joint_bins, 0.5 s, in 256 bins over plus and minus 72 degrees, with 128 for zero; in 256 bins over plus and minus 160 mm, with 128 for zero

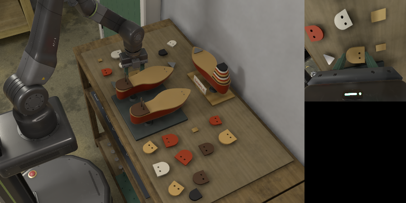R joints -16 39 98 0 43 -66, 503 62 892, 0 0 -100, 99 -14 0, 57. Torso joints 467. Base. Camera 106 -909 1919, 29 59 -76, 90 -44 0

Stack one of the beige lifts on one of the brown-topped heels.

132 102 124 128 158 120 110 128 128 128 128
